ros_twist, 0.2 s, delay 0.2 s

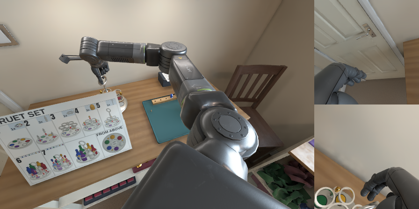R 609 -332 209, 0 0 -100, 84 -55 0, 36, tips 16 21 124, 23 72 125, 6 72 125, -10 40 66, -22 39 59. L 567 210 458, 0 0 -100, -100 0 0, 96, tips 15 12 123, 21 -106 124, 4 -106 125, -13 -107 122, -28 -104 102. Base. Head -54 46. Camera 54 -66 599, 38 -56 -73, -81 -59 2

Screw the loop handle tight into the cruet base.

right_twist: {linear: {x: -0.001, y: -0.002, z: 0.000}, angular: {x: -0.04, y: -0.01, z: -0.35}}
right_gripper: {position: 0.035}
right_thumb: {thumb_x: 0.000, thumb_y: 0.000, thumb_z: 0.000}
right_index: {index_x: 0.000, index_y: 0.000, index_z: 0.000}
right_middle: {middle_x: 0.000, middle_y: 0.000, middle_z: 0.000}
right_ring: {ring_x: 0.000, ring_y: 0.000, ring_z: 0.000}
right_little: {little_x: 0.000, little_y: 0.000, little_z: 0.000}
left_twist: {linear: {x: -0.002, y: 0.001, z: 0.001}, angular: {x: 0.00, y: 0.00, z: 0.00}}
left_gripper: {position: 0.096}
left_thumb: {thumb_x: 0.000, thumb_y: 0.000, thumb_z: 0.000}
left_index: {index_x: 0.000, index_y: 0.000, index_z: 0.000}
left_middle: {middle_x: 0.000, middle_y: 0.000, middle_z: 0.000}
left_ring: {ring_x: 0.000, ring_y: 0.000, ring_z: 0.000}
left_little: {little_x: 0.000, little_y: 0.000, little_z: 0.000}
cmd_vel: {linear: {x: 0.000, y: 0.000}, angular: {z: 0.00}}
head: {pan: 0.00, tilt: 0.00}
